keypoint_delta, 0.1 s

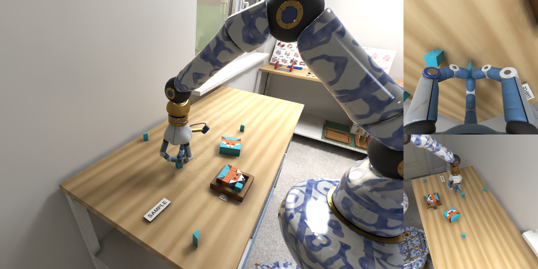R -56 456 564, 0 100 0, -24 0 -97, 7, tips 0 -12 133, 9 6 133, -10 6 133. Base. Camera 489, 3 52 85, 100 -5 0

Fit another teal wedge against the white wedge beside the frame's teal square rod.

R507496495498501496502501505t500501499i499499499m501499499
